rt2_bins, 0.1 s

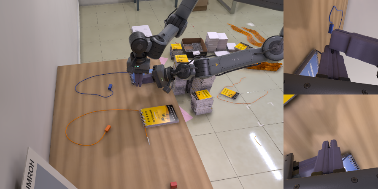R 541 -321 68, 0 -1 -100, 41 -91 1, 3. L 511 -331 61, 39 -86 -34, 14 -31 94, 3. Base. Camera 1319 235 830, -62 -43 -66, -56 83 -1

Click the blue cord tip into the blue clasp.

0 128 128 128 129 128 128 212 128 128 128 128 128 128 254 128 128 128
